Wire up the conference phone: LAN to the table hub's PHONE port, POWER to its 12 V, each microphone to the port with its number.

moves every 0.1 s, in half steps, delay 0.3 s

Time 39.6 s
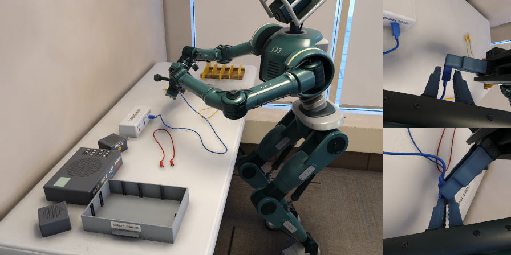C528 R468666652454564439461423449007e538653742 L475667650486563577546436561020e532639551

hold
hold
hold
R502498502
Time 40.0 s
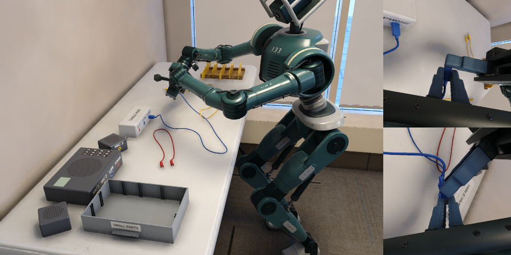C528 R468666652454564439461423449010e538653742 L475667650486563577546436561014e532639551

R508490511
R517478523
R525466534
R530456541 L500498500
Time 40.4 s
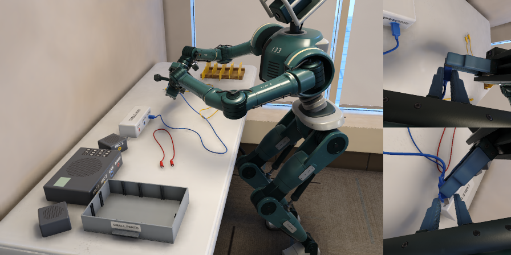C528 R468665652454564439461423449026e538653742 L475667650486563577546436561014e532639551

R536444552 L500490500
R541440555 L500482500
R527462536 L500486500
R508488511
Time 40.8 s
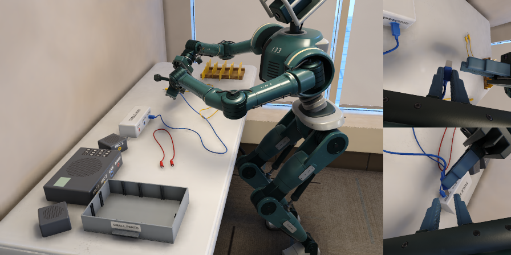C528 R475657660454564439461423449026e545645751 L475667650486563577546436561014e531639551

hold
hold
hold
hold
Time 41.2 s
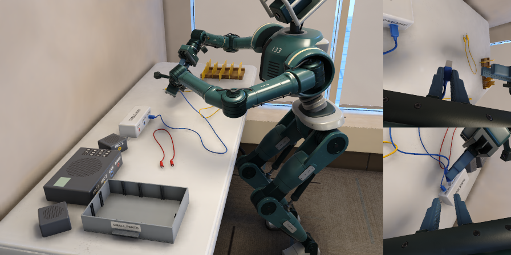C528 R479650666454564439461423449026e549641755 L475664650486563577546436561014e531638551

hold
B501503500
B502506500
B504510500
B505513500
B506515501
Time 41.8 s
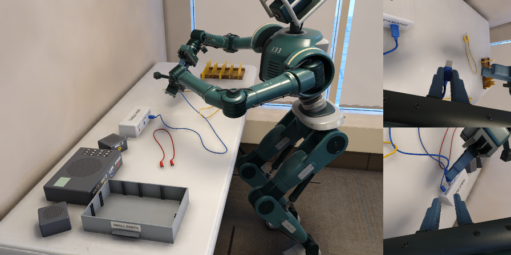C528 R479650665454564438461423449026e549642754 L474664649486563577546436561014e531638549

B507518501
B509521501
B510524500
B510526501
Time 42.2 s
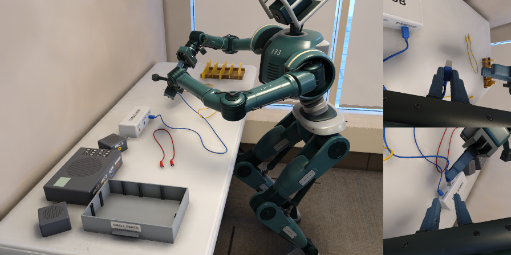C528 R478650659454564438461423449026e547642749 L473664643486563577546436561014e530638545

B511529501
B512531501
B513532501
B514534501
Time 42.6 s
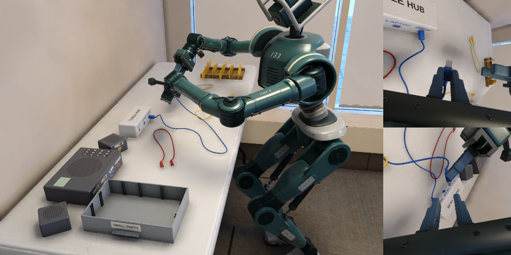C528 R475650646455564438462423448026e543642734 L470664629485563577546436561014e527638530

B514535501
B515537501
B515537501
B515538501
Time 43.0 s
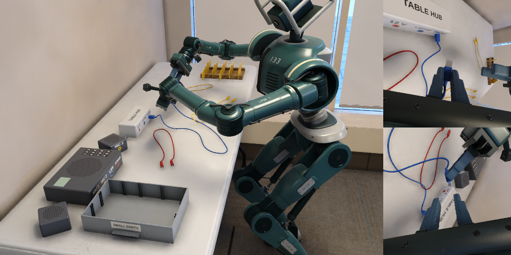C528 R470650629455564438462423448026e539642718 L466665613485563577546436561014e523638514

B515539502
B515539502
B516538501
B516538501
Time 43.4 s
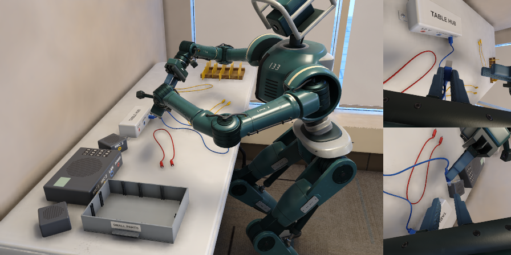C528 R466650611455564438462423448026e535642700 L462664595485563576546436562014e520638496

B515537501
B514536501
B514535501
B513534501
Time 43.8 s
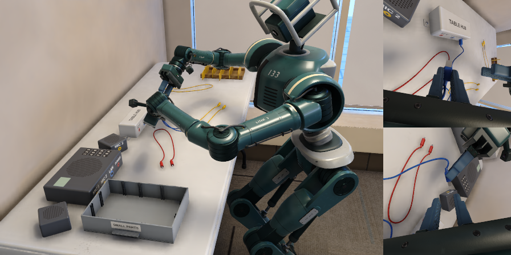C528 R462650595455564438462423448026e531642687 L458665579485563576545436562014e516638482

B512532501
B512530501
B511527501
B510526501
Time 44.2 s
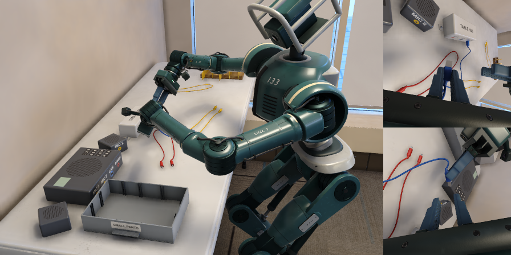C528 R458650577455564438462423448026e526642666 L454664560484563576545436562014e512638462

B509523501
B509520501
B508518501
B506515500
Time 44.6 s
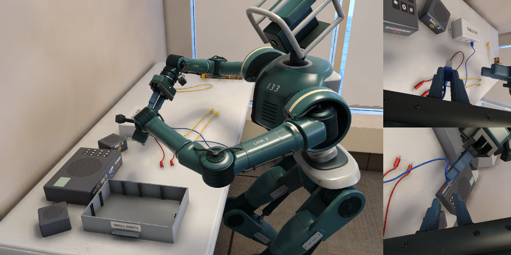C528 R456650566456564438462423448026e524642657 L452664549484563576545436562014e511638452

B504512500
B503508500
B502505500
hold
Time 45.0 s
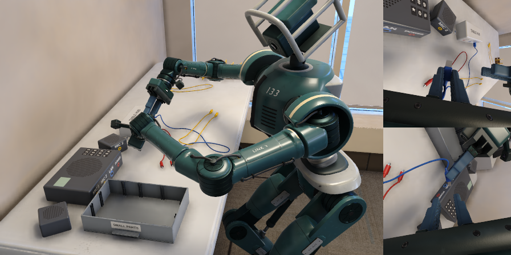C528 R454650557456564438463423448026e521642648 L450664541484563576545436562014e509638444

hold
hold
R478512492504512489500 L490470488489492508500
R456522484506522479500 L479444473478486514500
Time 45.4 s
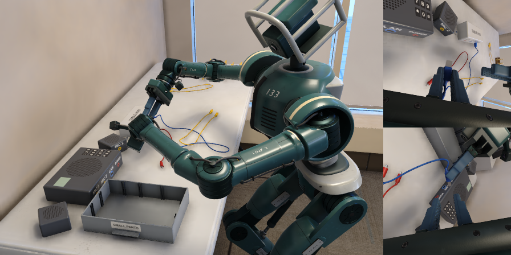C528 R454650556456564438463423448026e521642645 L449664539484563576545436562014e508638441

R448524481505526475500 L470456461474482515500
R450526483503528473500 L468488457474482515500
R452524480501528473500 L473526464472482515500
R452522480499526474500 L481558477472482513500
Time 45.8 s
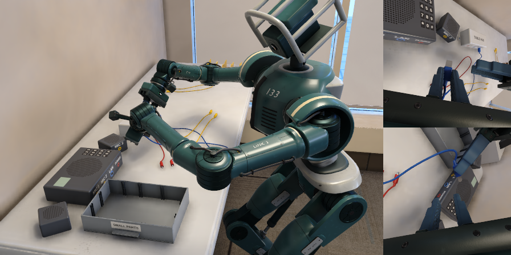C528 R446654553457572445446431451026e512645638 L445657534472570566544448574014e508628439

R454522482495528474500 L487572484472482511500
R454522482493528475500 L489574486472482511500
R456520480492528477500 L491574485472482511500
R458520479490528479500 L491574485471482509500
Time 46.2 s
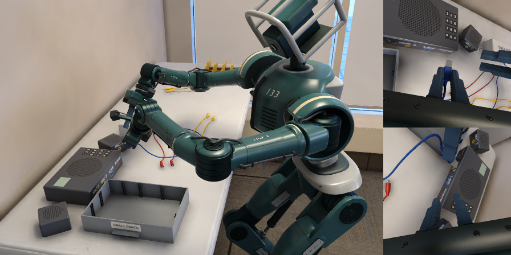C528 R436658549462579452427443463026e503646629 L441665528458577548538467586014e507624440

R458518481488528480500 L491574483471482507500
R458518481486528480500 L493568485473484507500
R458520479484528481500 L496542491482490503500
R458518479483528483500 L499514496494496501500
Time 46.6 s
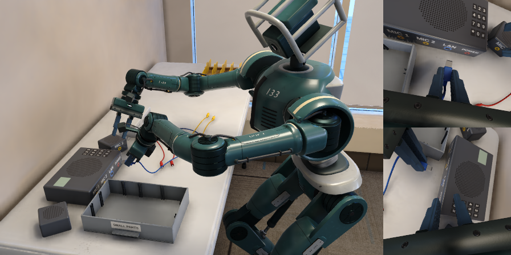C528 R427663545467582454412456484026e497646619 L439681525447581524528490595014e505625446

R458516481483530485500
R458514481481530487500
R458514481479528488500
R460516481479528488500
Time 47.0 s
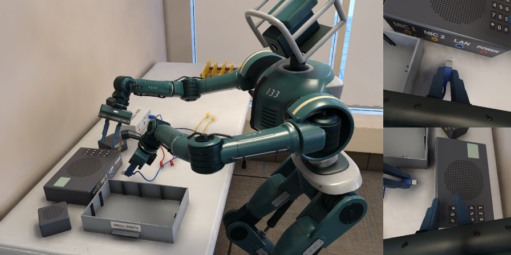C528 R416667540469581450405471512026e492647608 L438689523444582512522500598014e504627451

R458516481480530490500
R458514481480530491500
R458514481479530494500
R458514481479530496500
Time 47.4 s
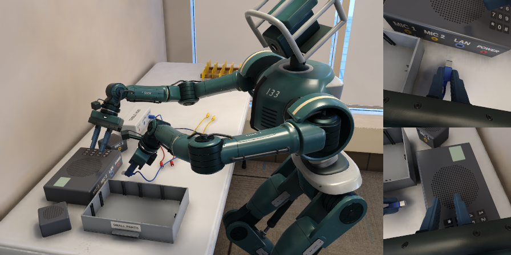C528 R408670537466576445408482534026e490648603 L438689523444582512522500598014e504627451

R458514483479530496500
R463512485479530498500
R478508490488518500500
R491502498496506501500
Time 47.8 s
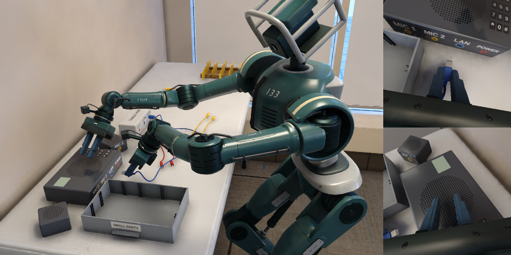C528 R398673533457569442417495556026e489650596 L438689523444582512522500598014e504627451

hold
hold
hold
hold
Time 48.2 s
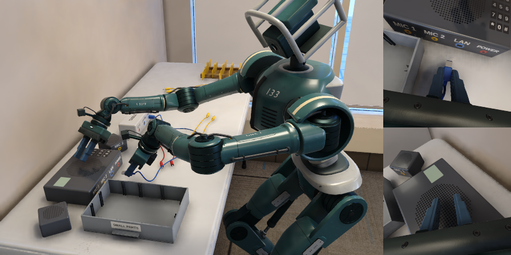C528 R394674531451565442424500565026e489651593 L438689523444582513522500598014e504627451

hold
R500500498
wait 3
R500504520500504500500 L483514519500502500500
R499510539500506500500 L468526534500506500500
R498524533 L463528533
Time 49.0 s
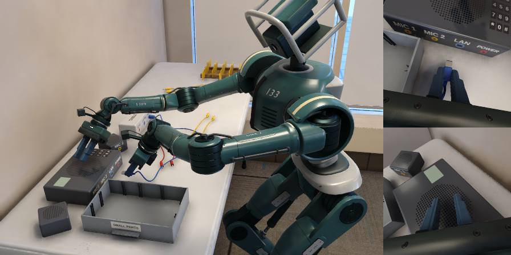C528 R394674531451565442424500565026e489651592 L438689523444582513522500598014e504627451

R500530512500502500500 L465522521
R502536502 L479512508
R504536501 L492504503
R509544502 L498500500
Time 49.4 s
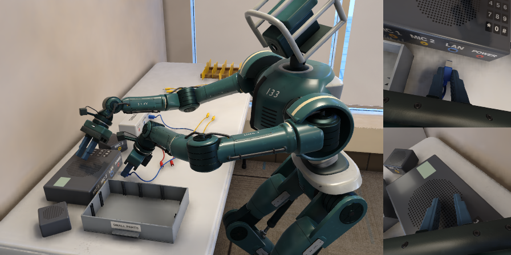C528 R394678537449565443426500567026e491654596 L432693529444582514525500597014e503632461

R509558504
R507560505
hold
hold
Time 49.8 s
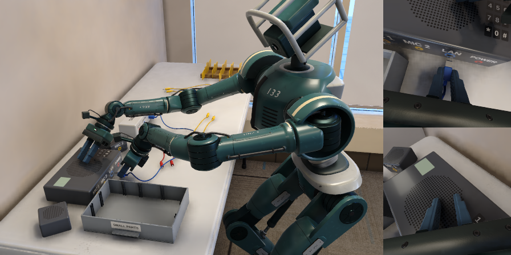C528 R394680536447562442426500567025e492655597 L430694530444581514525500597014e503632462

R505562503
hold
hold
L494506499
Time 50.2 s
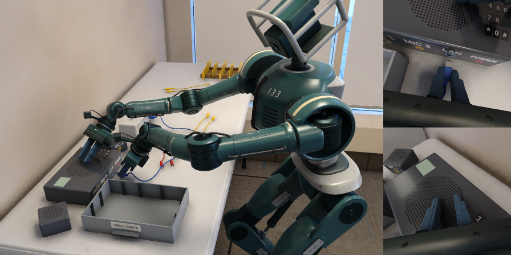C528 R395680536446560441426500568025e492656598 L430694530444581514525500597014e503632462

L492508499
L492508499
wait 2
L491504504
L483502507
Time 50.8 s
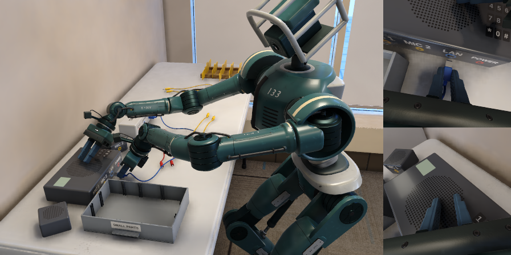C528 R395680536446560441426500568025e493656598 L429694530444581514525500597014e503633462

L481502506
L482504503500500500500
L486506503
hold
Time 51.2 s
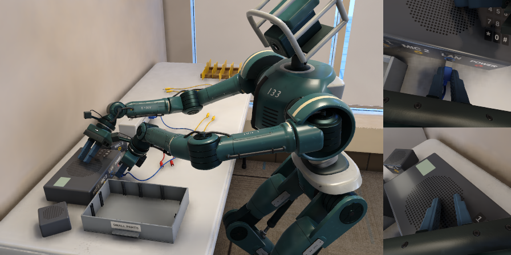C528 R395680536446560441426500568026e493656598 L428694531444581514525500597014e502633464

hold
L486504503
L481504506
L477504506500500502500
